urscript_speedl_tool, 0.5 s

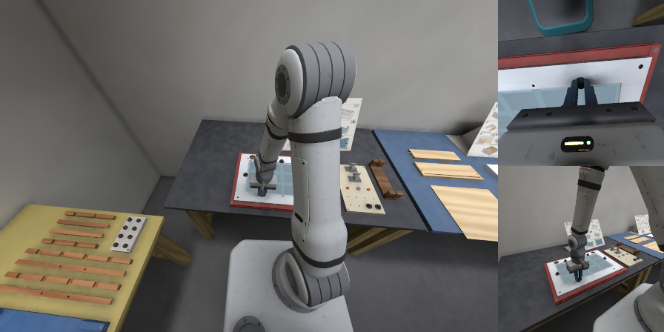R 62 688 394, 0 100 -1, -100 1 9, 12. Base. Camera 738, 0 78 63, 100 0 0

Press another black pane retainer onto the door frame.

speedl(in_tool([-0.001, 0.000, 0.026, 0.00, 0.00, 0.00]), a=5)
rq_move(255)
set_base([0.000, 0.000, 0.000])
